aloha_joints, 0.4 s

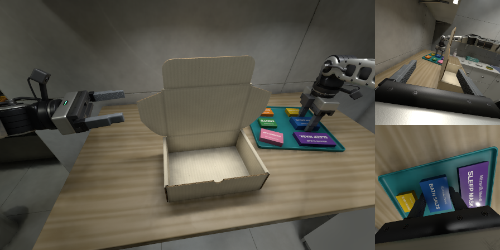R joints 97 46 -117 44 -71 79 -88, 550 -472 909, 0 0 -100, -99 13 0, 54. L joints 91 66 -107 101 13 45 -113, 468 140 1067, 21 -98 0, -98 -21 0, 100. Torso joints 398. Base. Head -4 40. Camera 125 -6 1280, 76 -5 -64, -7 -100 0
[1.582, 1.157, -1.860, 1.768, 0.236, 0.780, -1.967, 0.91, 1.687, 0.805, -2.035, 0.760, -1.238, 1.371, -1.536, 0.49, 0.398, 0.000, 0.000, 0.000, -0.071, 0.697]

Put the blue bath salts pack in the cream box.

[1.582, 1.159, -1.860, 1.770, 0.236, 0.780, -1.968, 0.91, 1.741, 0.816, -2.032, 0.783, -1.251, 1.419, -1.531, 0.47, 0.398, 0.000, 0.000, 0.000, -0.068, 0.697]
